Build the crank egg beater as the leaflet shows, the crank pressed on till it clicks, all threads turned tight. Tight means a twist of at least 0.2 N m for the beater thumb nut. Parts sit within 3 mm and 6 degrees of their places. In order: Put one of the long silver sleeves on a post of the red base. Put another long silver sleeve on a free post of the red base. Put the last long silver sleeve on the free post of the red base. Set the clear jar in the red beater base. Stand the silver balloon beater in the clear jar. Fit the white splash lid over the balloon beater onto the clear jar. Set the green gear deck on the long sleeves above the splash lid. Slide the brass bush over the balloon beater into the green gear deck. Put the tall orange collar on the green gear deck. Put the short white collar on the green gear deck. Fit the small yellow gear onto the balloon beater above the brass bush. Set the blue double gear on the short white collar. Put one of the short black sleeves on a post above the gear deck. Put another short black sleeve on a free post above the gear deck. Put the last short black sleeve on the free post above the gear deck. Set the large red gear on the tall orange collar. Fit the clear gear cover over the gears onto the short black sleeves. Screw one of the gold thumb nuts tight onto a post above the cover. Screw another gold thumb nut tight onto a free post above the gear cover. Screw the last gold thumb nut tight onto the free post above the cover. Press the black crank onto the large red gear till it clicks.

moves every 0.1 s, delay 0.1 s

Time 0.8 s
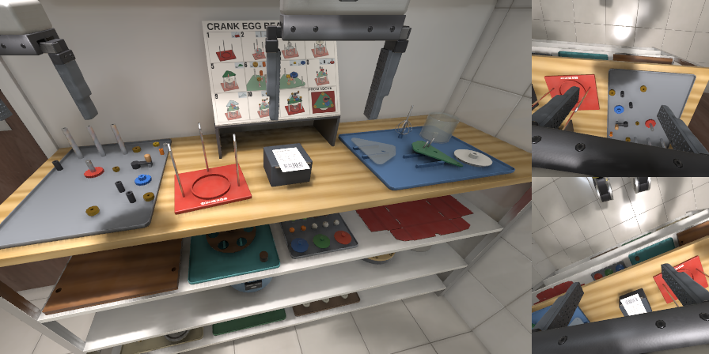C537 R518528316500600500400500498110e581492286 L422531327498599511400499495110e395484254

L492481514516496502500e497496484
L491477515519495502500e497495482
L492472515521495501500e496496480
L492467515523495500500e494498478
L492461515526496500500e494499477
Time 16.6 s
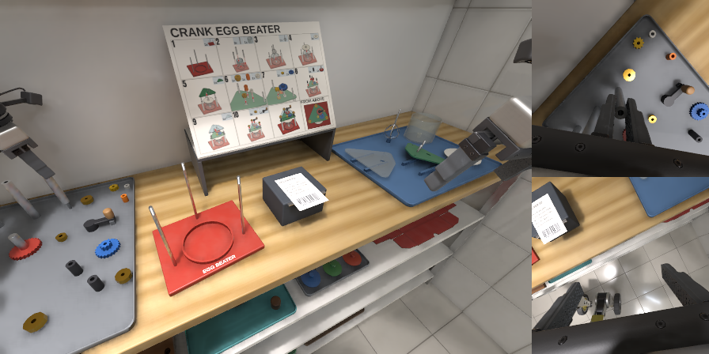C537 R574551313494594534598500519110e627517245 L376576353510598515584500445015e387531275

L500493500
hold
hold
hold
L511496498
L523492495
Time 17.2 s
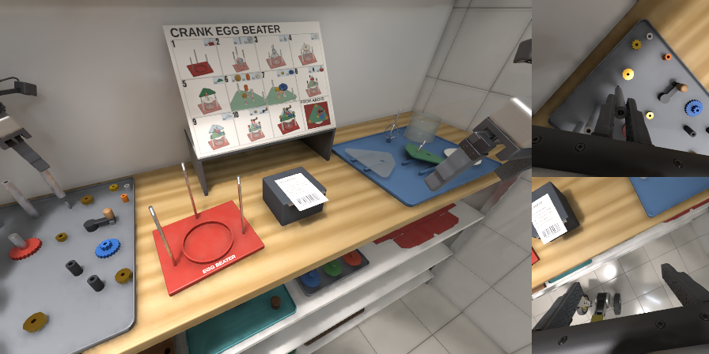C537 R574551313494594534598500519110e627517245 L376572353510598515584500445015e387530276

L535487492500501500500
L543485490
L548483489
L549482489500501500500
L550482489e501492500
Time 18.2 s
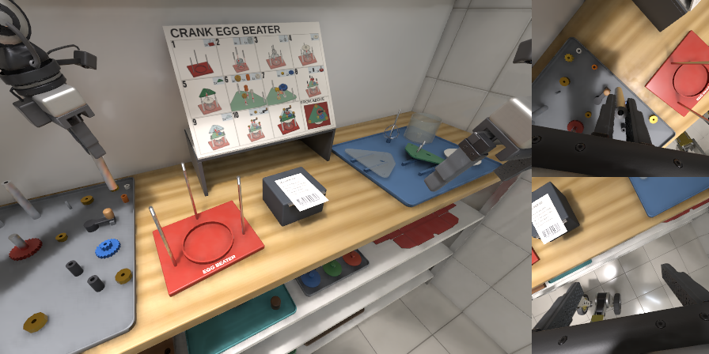C537 R574551313494594534598500519110e627517245 L421556342510599514582500443015e386525273

L550483489
L550483489500501500500
L549483489
L549482489500501499500
L550482489
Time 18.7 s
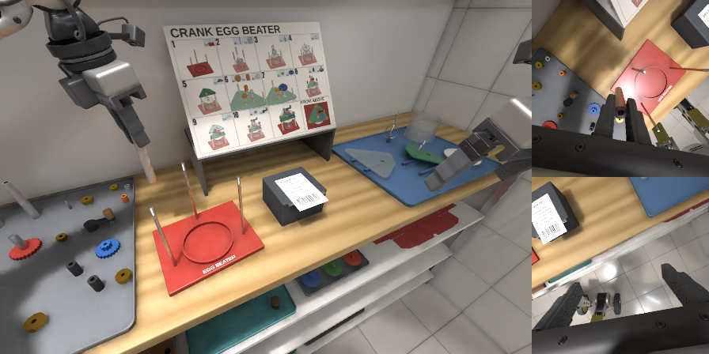C537 R574551313494594534598500519110e627517245 L448547336509599514582501442015e395520282

L549483489500501500500e528482516
L549483489500501500500
L549483489
L546485489500501500500
L541488491e529479505
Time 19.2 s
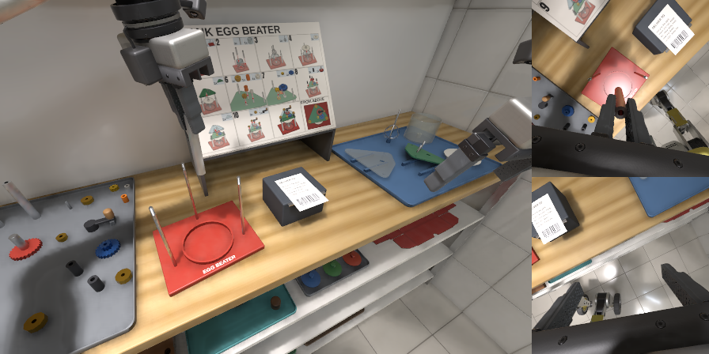C537 R574551313494594534598500519110e627517245 L475538330510598514581500441015e411511291

L527499494500501499500e517485501
L513509497
L503510499
hold
hold
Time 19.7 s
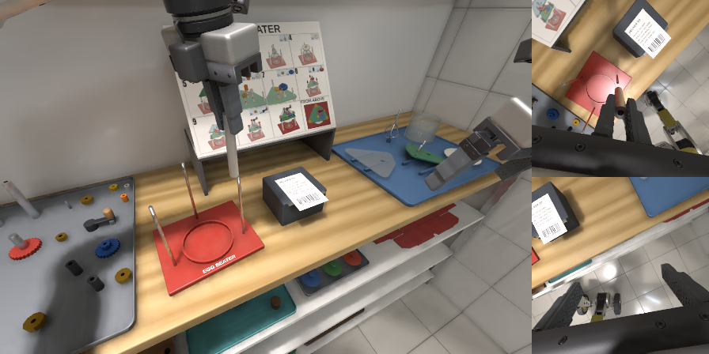C537 R574550313494594534598500519110e627517245 L487537327511598514580500440015e419506292

hold
L503503507500500501500
L505505513
L504507510
L502508504
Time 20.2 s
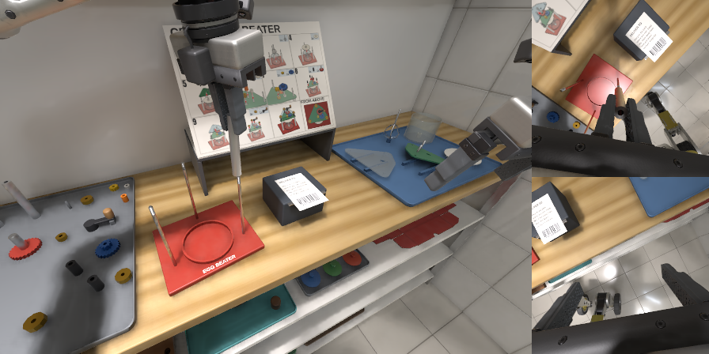C537 R574551313494594534598500519110e627517245 L489539330510599514580500440015e421507293

L500507500
L500506500
L500504500
hold
hold
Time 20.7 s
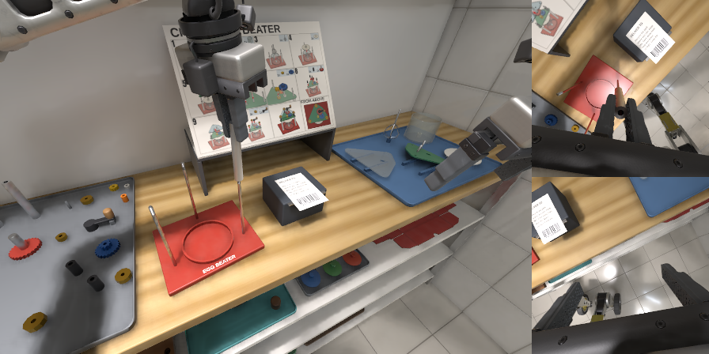C537 R574551313494594534598500519110e627517245 L489542331510599514580500440015e421508294

hold
L500509500
L500518500
L500527500
L500531500
L500533500
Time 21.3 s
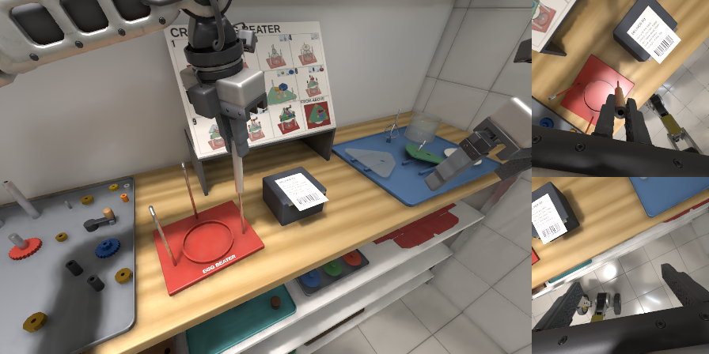C537 R574551313494594534598500519110e627517245 L489553331510599514580500440015e419514295

L500533500
L500533499
L500533500
L500533500
L500531500
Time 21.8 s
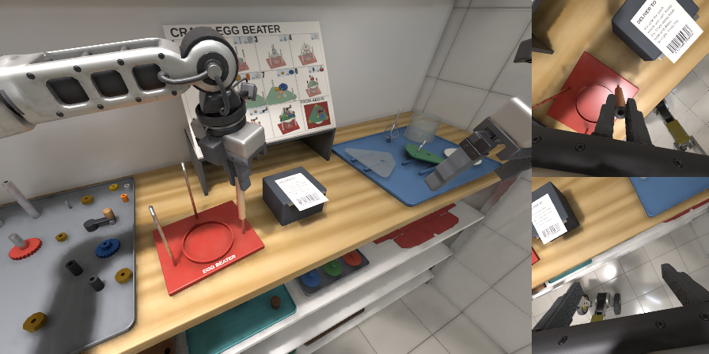C537 R574551313494594534598500519110e627517245 L489571331510599514580500440015e417522296

L500525500
L500518500
L500513500
L500509499
L500505499
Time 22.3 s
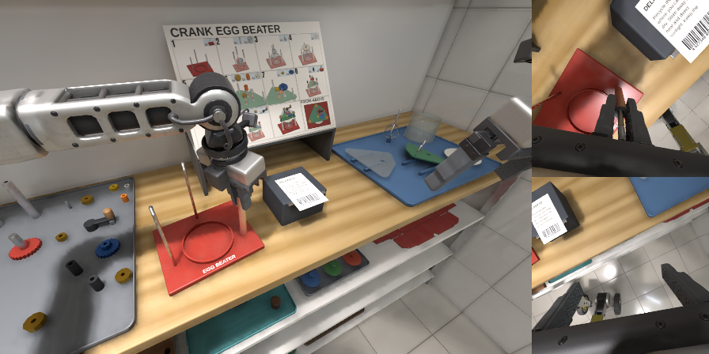C537 R574551313494594534598500519110e627517245 L489580331510599514580500440015e416527297

hold
L500501500
R500500500
L500501500500500500513
hold
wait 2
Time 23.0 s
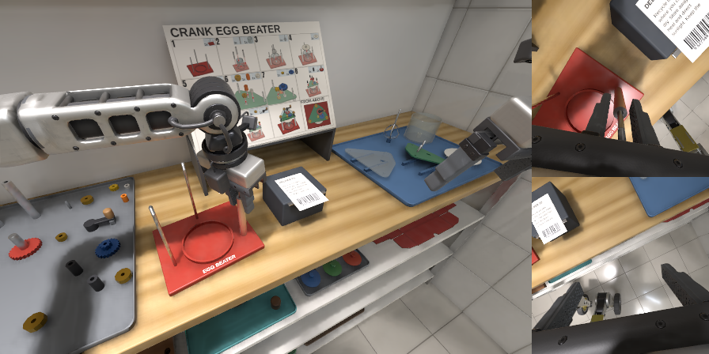C537 R574551312494594534598500519110e627517245 L489581331510599514580500440028e416527297

L500498500
L500490500
L500479500
L500466500e504480499
L500456501500500500528
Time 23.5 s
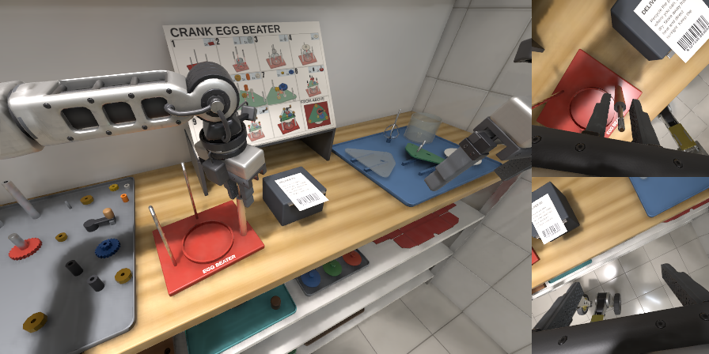C537 R574550313494594534598500519110e627517245 L489575330510599514580500440028e416525297

L495452501
L486456501
L469473504500498500500
L455492506501497499500
L447503506501496499500
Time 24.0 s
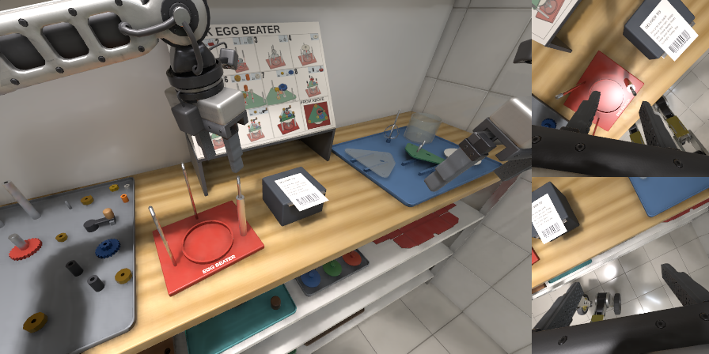C537 R574551313494594534598500519110e627517245 L477555332510598515581500442056e408516291

L446505506501497499500
L447504506501497499500
L447504507501497500500
L447504506501497500500
L447504506502496499500
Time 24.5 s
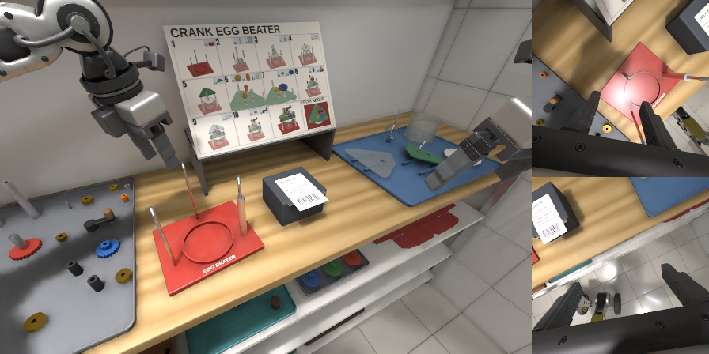C537 R574551313494594534598500519110e627517245 L451557335511598517584500446056e394521281

L447504506502496499500e478504474
L447504507501497500500
L447504507501497500500
L446504506502496499500
L446504506502496499500
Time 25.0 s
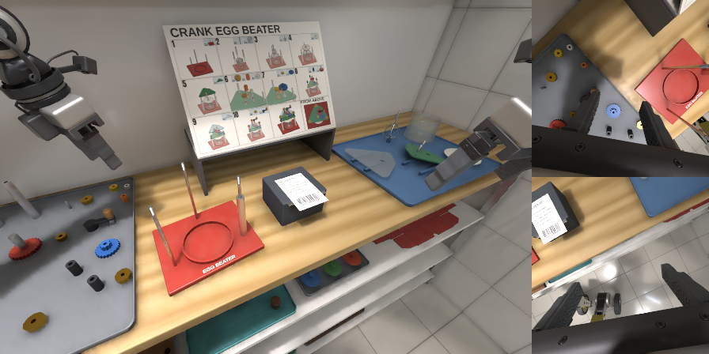C537 R574551313494594534598500519110e627517245 L422559339511597521588500452056e382524268

L447504506502497500500
L448504507501497500500
L447504507501497499500
L446504506502497499500
L447504506502496500500
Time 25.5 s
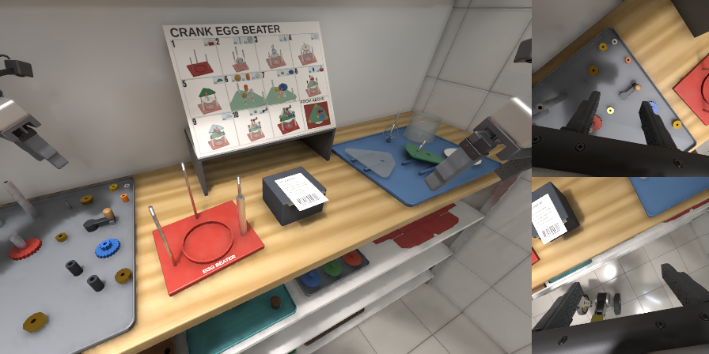C537 R574551313494594534598500519110e627517245 L393561342512596524590499457056e378527260

L447504506502496500500
L448504507502497500500
L451506506501497500500
L458508506501497500500
L473512504
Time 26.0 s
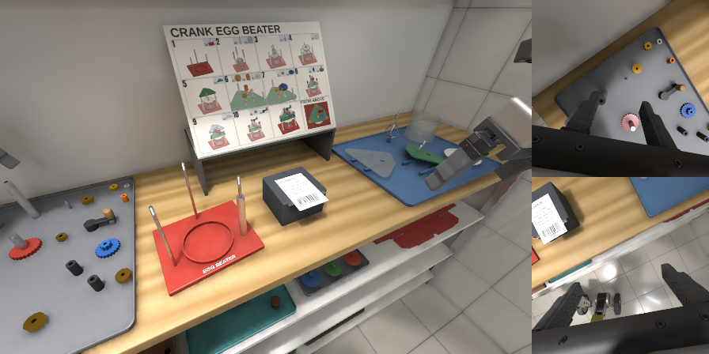C537 R574551313494594534598500519110e627517245 L365564346512595528593499463056e379528263

L489515502
L498510501
hold
hold
L501508500500500500478
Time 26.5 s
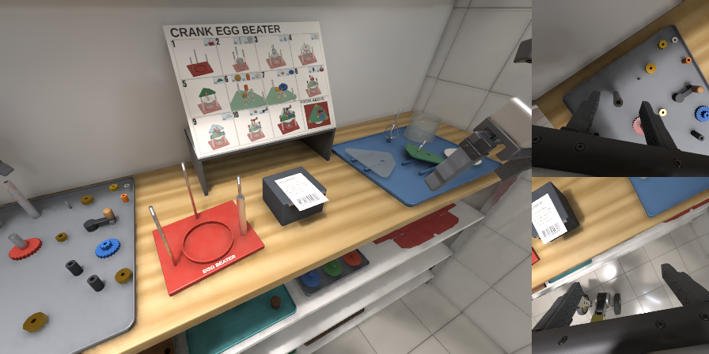C537 R574551313494594534598500519110e627517245 L360569346511595528593500464056e380529265

L500517500e498503496
L500523500501499500500
L500524500
L500522499
L500517500
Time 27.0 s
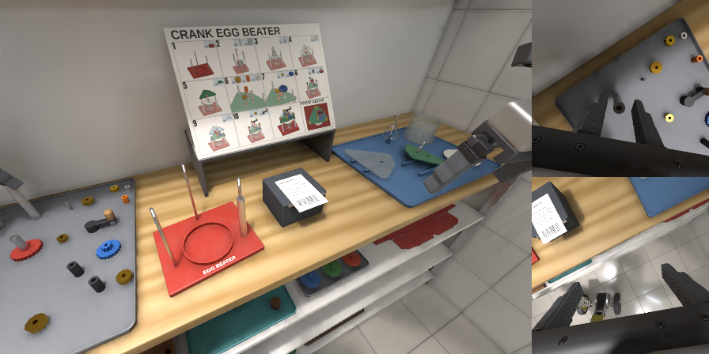C537 R574552313494594534598500519110e627518245 L360580346511595529593500464034e379533263

L500510500
hold
hold
L500499500500500500466
hold
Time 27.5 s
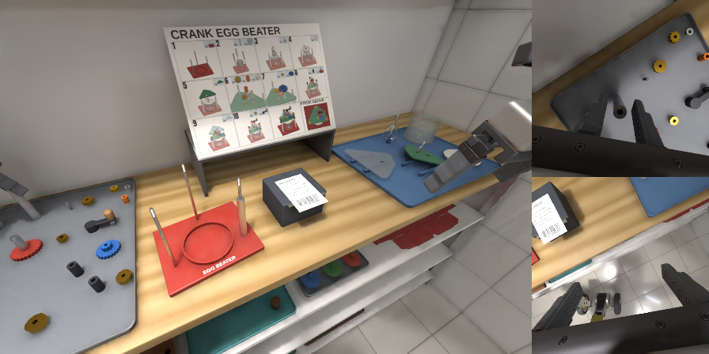C537 R574551313494594534598500519110e627518245 L360583346511595529593500464033e378534262

L500500500
hold
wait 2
L500494500
L500488500
L500482500
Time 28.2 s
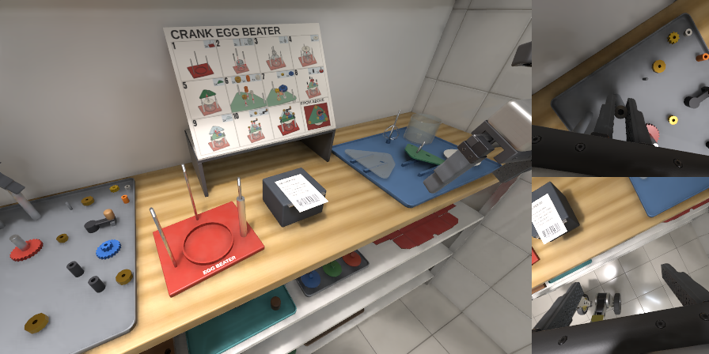C537 R574551313494594534598500519110e627518245 L360581346511595529593500464015e378534262

L500479500
L500481500
L500487500
L500494500
hold
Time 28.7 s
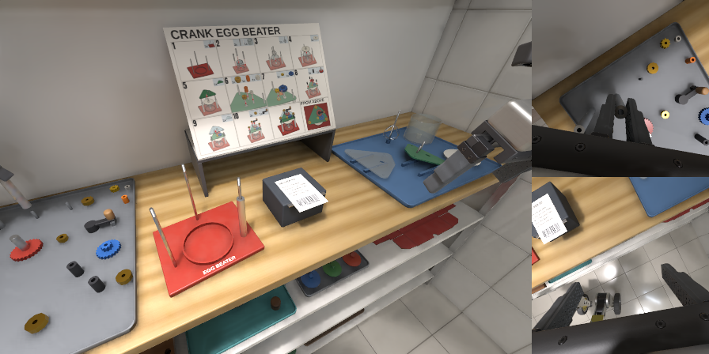C537 R574551313494594534598500519110e627518245 L360573346511595529593500464015e379531263

L500499500
hold
L502499500500501500500
L510496497500504500500
L520491492500507500500
L532486488500510500500
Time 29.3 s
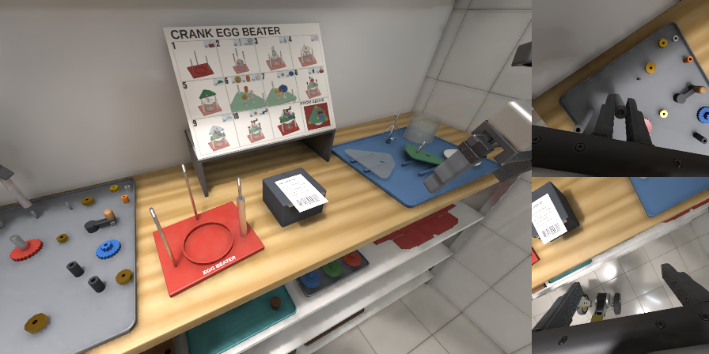C537 R574551312494594534598500519110e627518245 L362572346512595529592500462015e378531262

L540483485500513500500
L545482484500515500500
L546481483499516499500
L547481482499516499500
L547481482500516499500
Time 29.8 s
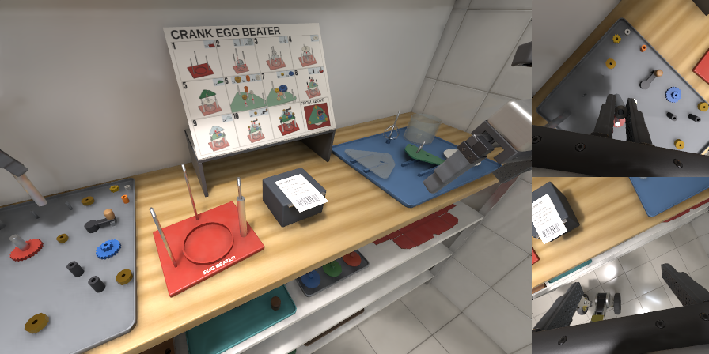C537 R574551313494594534598500519110e627518245 L385562337518595525579501439015e375530254

L547481483500516499500
L547480483499516500500e502492502
L547480483499516500500
L547480482500516499500
L547481482500516499500
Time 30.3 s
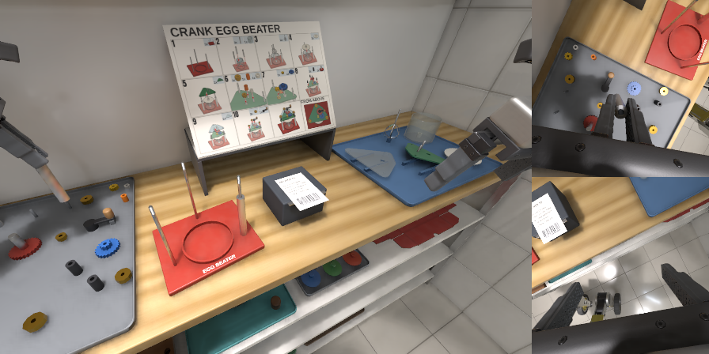C537 R574550312494594534598500519110e627517245 L408552328524595519560501420015e375526254

L546481483499516500500
L547481483499516500500
L547480483500516500500
L546480483500516499500
L545481483500516499500e513484518
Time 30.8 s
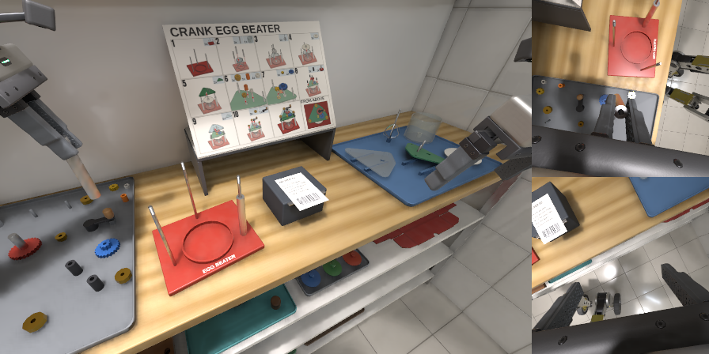C537 R574550313494594534598500519110e627517245 L433541319529595511534501406015e379522261

L543484483500515500500e514485518
L538487485500513500500e515488518
L524499491499508500500
L511509496500504499500
L503509499500501499500
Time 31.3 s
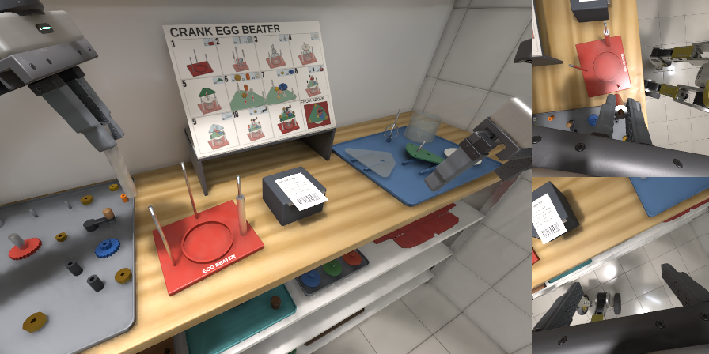C537 R574551312494594534598500519110e627517245 L454535311530595503509500400015e386516271

hold
hold
L506503501
L511506501
L509508501
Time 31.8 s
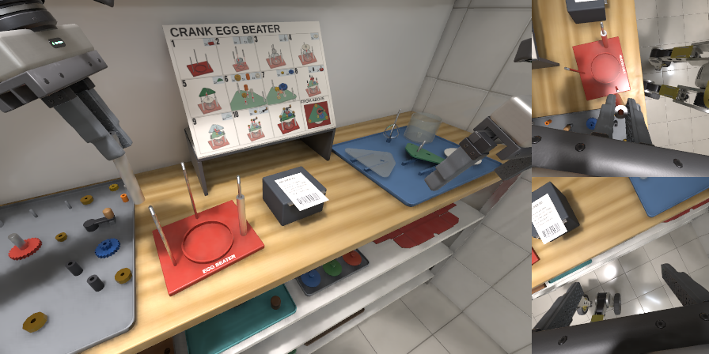C537 R574550313494594534598500519110e627517245 L456538311531595503509500400015e387517272

L504508500
L500508499
L499506500
L500503500
L500501500
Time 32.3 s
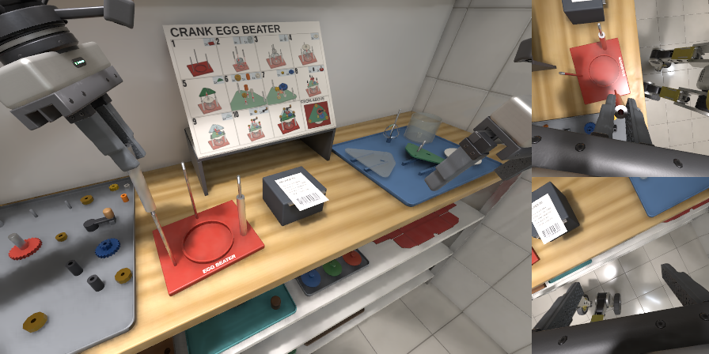C537 R574550313494594534598500519110e627517245 L458541311531595503509500400015e386518272

hold
hold
L500509500
L500518500
L500527500
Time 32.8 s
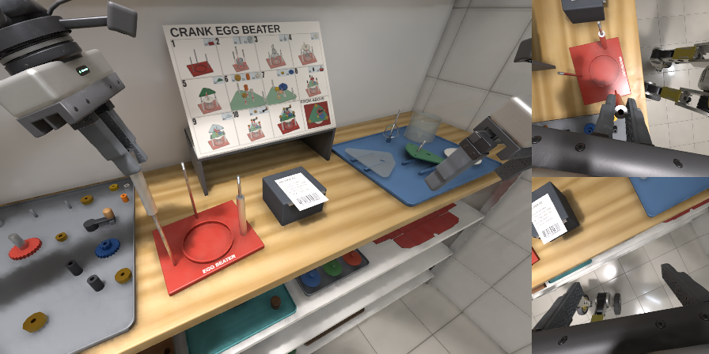C537 R574550313494594534598500519110e627517245 L458545311531595503509500400015e385520271

L500531500
L500533500
L500533500
L500533500
L500533500e496510496
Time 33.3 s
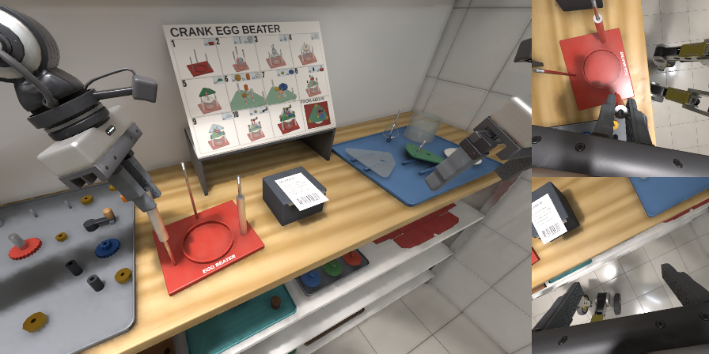C537 R574550313494594534598500519110e627517245 L458561311531595503509500400015e383526270

L499533499e497509496
L499531500e498509497
L500525500
L500518500
L500513499
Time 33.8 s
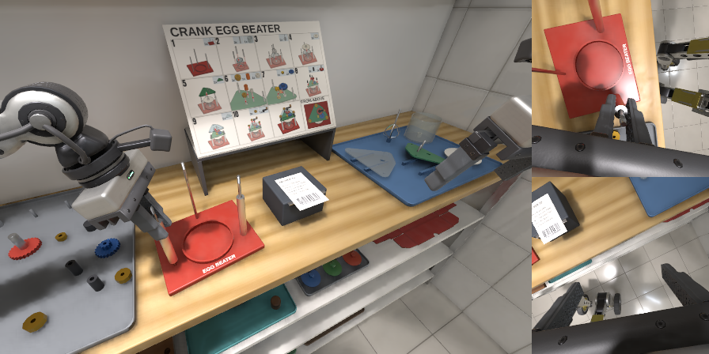C537 R574550312494594534598500519110e627517245 L458577311531595503509500400015e382531268

L500509500
L500504500
hold
hold
L500501500500500500513
hold
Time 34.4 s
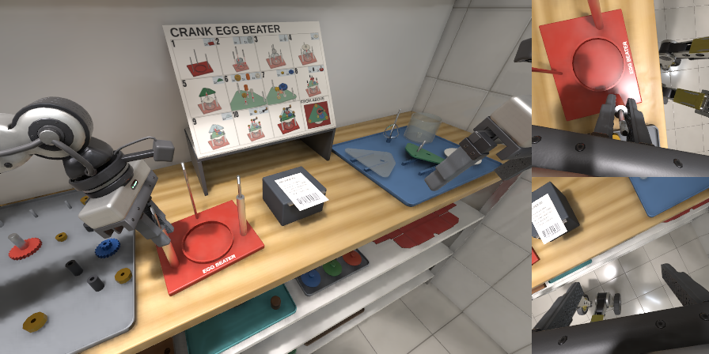C537 R574550313494594534598500519110e627517245 L458580311531595503509500400015e382533268

hold
hold
L500495500
L500485500
L500472500
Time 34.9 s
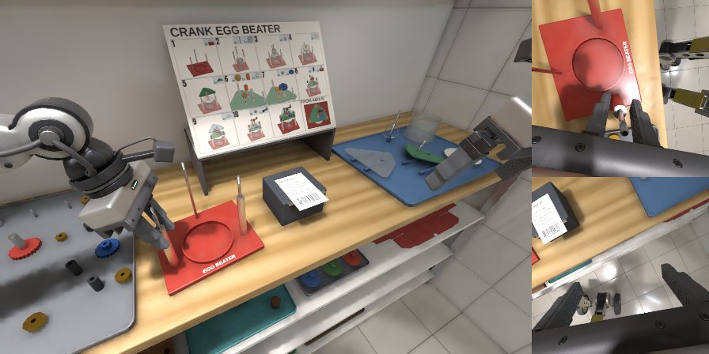C537 R574550313494594534598500519110e627517245 L458580311531595503509500400028e382533268

L500460500
L499454501499500500528
L496454501
L486465504500496500500e498485494
L472483507500488500500
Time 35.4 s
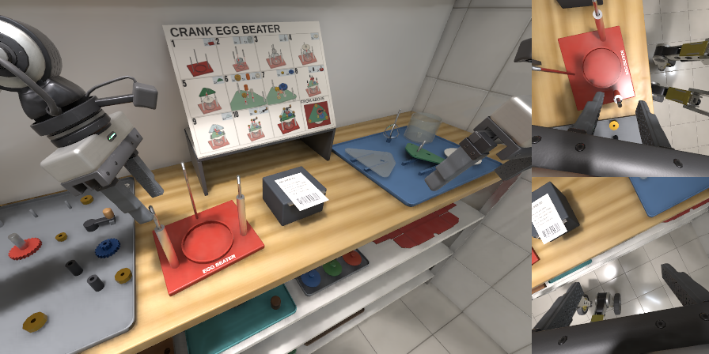C537 R574550313494594534598500519110e627517245 L457559311531595503509500400056e383526269

L460496510500483500500
L454503512500482500500
L453504512500482500500
L453504512500481501500
L453505512500481501500
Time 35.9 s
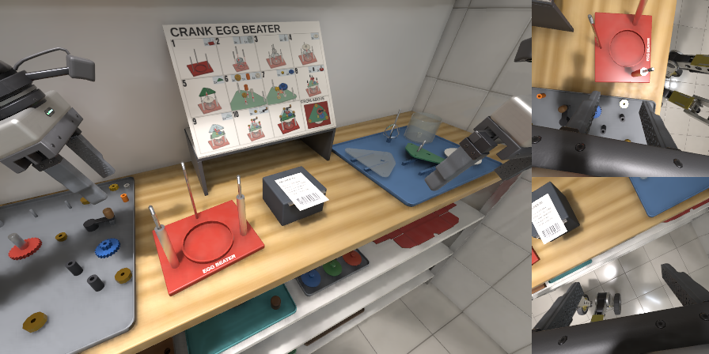C537 R574550313494594534598500519110e627517245 L434556317529595513540500408056e375527255

L452505512500482501500
L452505512500482500500
L452504512500481500500
L452504512500481501500
L452504512500482501500
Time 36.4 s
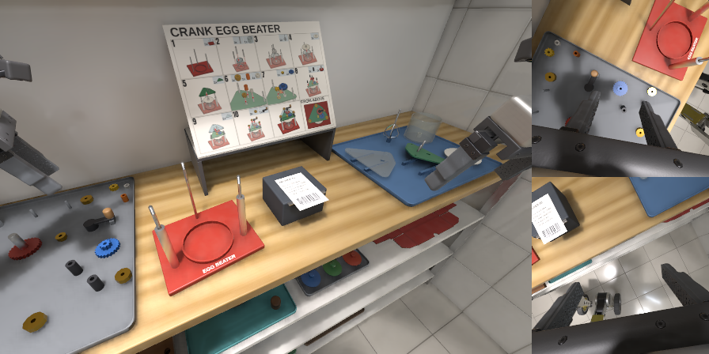C537 R574550313494594534598500519110e627517245 L411558323524595521567500425056e373529248

L452504512500482500500
L452504512500481500500
L452504512500481501500e501496499
L452504512500481501500e500498501
L452504512501482501500e502498505
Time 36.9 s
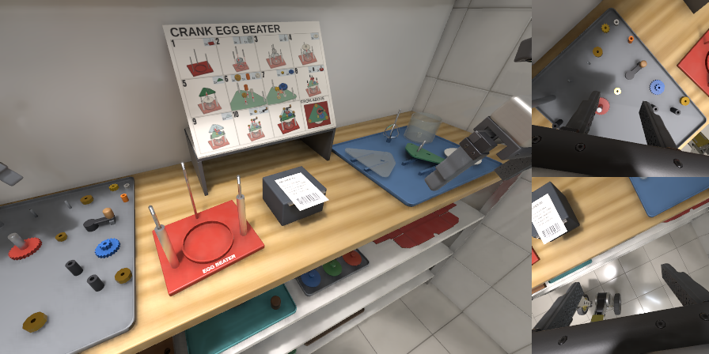C537 R574550313494594534598500519110e627517245 L384560329515595526588499453056e372529246

L452506511500482501500
L452503511501481501500
L452503512501481500500
L453505512500482500500
L456507511500482501500
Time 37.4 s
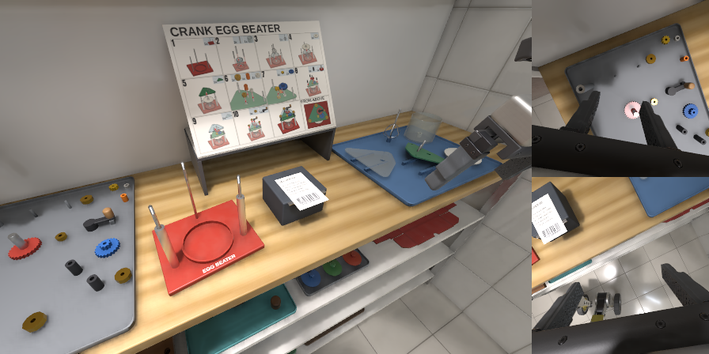C537 R574550313494594534598500519110e627517245 L355562336504595531599499489056e375528254

L466510508500486501500
L482514505
L495514503
hold
L500501500
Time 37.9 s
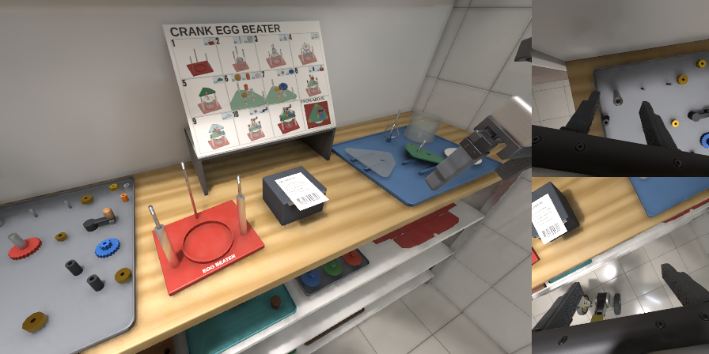C537 R574550313494594534598500519110e627517245 L344568339499595530600500505056e377529259

hold
hold
L500508500500500500478
L500517500
L500523500
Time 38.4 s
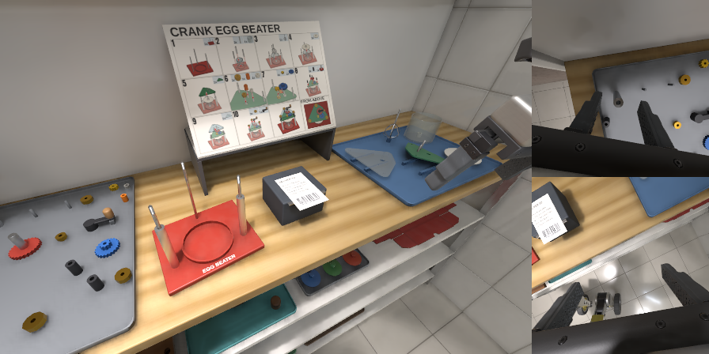C537 R574550313494594534598500519110e627517245 L343571339498595530600500505037e377529259

L500523500501500500500
L500521500
L500517500
L500510500
hold
